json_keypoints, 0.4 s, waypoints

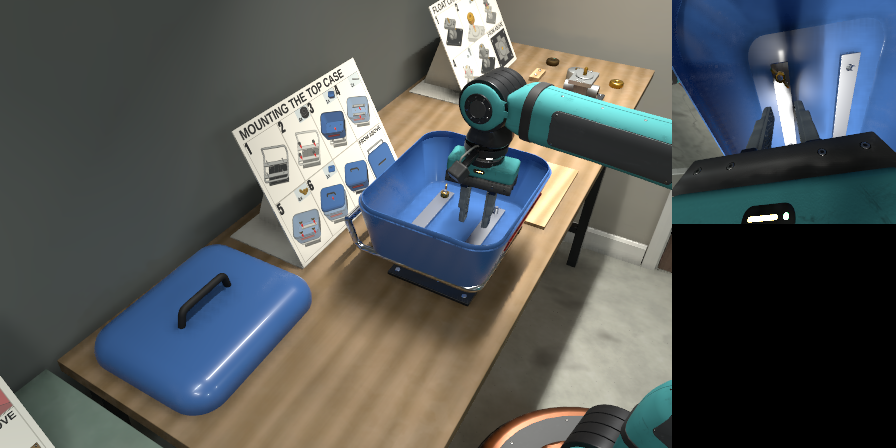R 395 -77 153, 0 0 -100, 100 6 0, 30. Camera 164 787 786, 41 -69 -60, -86 -51 0
{"arm": {"points": [395.2, -77.4, 273.2, 370.3, -78.2, 153.3, 419.8, -75.4, 153.2]}}

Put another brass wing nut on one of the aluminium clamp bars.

{"arm": {"points": [396.1, -251.6, 327.5, 372.8, -260.8, 207.6, 419.0, -242.7, 207.5]}}
